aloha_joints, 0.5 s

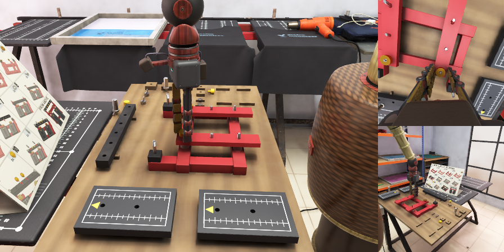R joints -13 13 40 98 0 29 168, 514 111 90, 0 0 -100, -41 91 0, 36. Torso joints 261. Camera 370 729 461, 18 -85 -50, -98 -21 -1
[-0.224, 0.231, 0.693, 1.708, -0.001, 0.509, 2.940, 0.27, 0.261]

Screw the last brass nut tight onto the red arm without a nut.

[-0.222, 0.230, 0.693, 1.707, 0.008, 0.511, 2.319, 0.27, 0.261]
